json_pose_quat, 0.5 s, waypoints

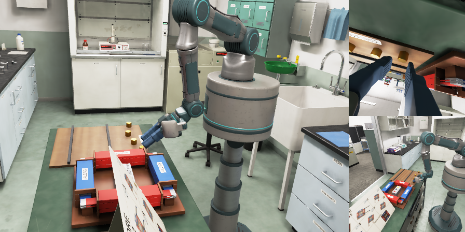R 396 342 934, 72 27 -64, -35 94 0, 36. Base. Camera 172 1477 1492, 9 -93 -35, -99 -12 6
{"arm": {"position": [0.396, 0.342, 0.934], "rotation": [0.415, -0.163, 0.892, 0.076], "gripper": 0.036}, "base": [0.000, 0.000, 0.000]}

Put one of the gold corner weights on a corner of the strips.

{"arm": {"position": [0.415, 0.346, 0.915], "rotation": [0.415, -0.163, 0.892, 0.077]}}
